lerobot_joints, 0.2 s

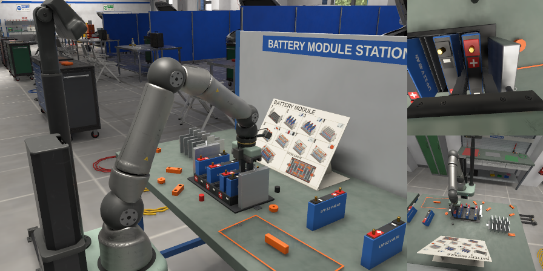R joints 1 18 9 106 -4 56 10, 511 56 93, 0 0 -100, -1 -100 0, 27. Torso joints 446. Base. Camera -232 -885 634, 49 81 -31, 85 -52 -2
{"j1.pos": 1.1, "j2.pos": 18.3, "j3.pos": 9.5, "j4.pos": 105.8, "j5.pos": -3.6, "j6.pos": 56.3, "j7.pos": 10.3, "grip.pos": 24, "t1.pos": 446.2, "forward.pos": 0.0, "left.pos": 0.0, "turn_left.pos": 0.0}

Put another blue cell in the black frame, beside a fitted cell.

{"j1.pos": 1.1, "j2.pos": 18.4, "j3.pos": 9.4, "j4.pos": 105.8, "j5.pos": -3.6, "j6.pos": 56.2, "j7.pos": 10.3, "grip.pos": 0, "t1.pos": 446.5, "forward.pos": 0.0, "left.pos": 0.0, "turn_left.pos": 0.0}
